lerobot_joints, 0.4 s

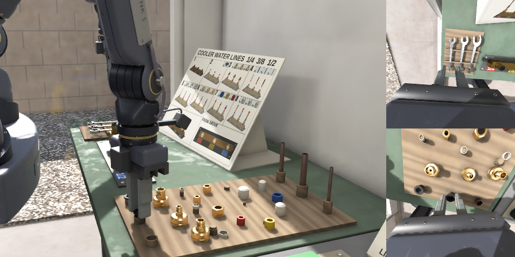R joints -8 39 -13 129 -45 17 24, 337 -199 816, -1 0 -100, 33 -95 0, 22. L joints 27 24 -10 89 -14 56 -29, 409 492 950, 0 0 -100, 0 -100 0, 24. Torso joints 529. Base. Camera 195 -843 1131, 34 91 -26, 94 -35 1
{"right_j1.pos": -8.4, "right_j2.pos": 38.8, "right_j3.pos": -12.6, "right_j4.pos": 129.3, "right_j5.pos": -45.4, "right_j6.pos": 17.1, "right_j7.pos": 23.6, "right_grip.pos": 20, "left_j1.pos": 27.0, "left_j2.pos": 23.9, "left_j3.pos": -10.4, "left_j4.pos": 89.4, "left_j5.pos": -14.4, "left_j6.pos": 56.1, "left_j7.pos": -29.2, "left_grip.pos": 22, "t1.pos": 529.5, "forward.pos": 0.0, "left.pos": 0.0, "turn_left.pos": 0.0}

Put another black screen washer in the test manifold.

{"right_j1.pos": -8.1, "right_j2.pos": 25.7, "right_j3.pos": -3.3, "right_j4.pos": 129.2, "right_j5.pos": -36.1, "right_j6.pos": 32.4, "right_j7.pos": 18.0, "right_grip.pos": 18, "left_j1.pos": 27.0, "left_j2.pos": 23.9, "left_j3.pos": -10.4, "left_j4.pos": 89.3, "left_j5.pos": -14.4, "left_j6.pos": 56.1, "left_j7.pos": -29.2, "left_grip.pos": 22, "t1.pos": 529.5, "forward.pos": 0.0, "left.pos": -0.1, "turn_left.pos": 0.0}
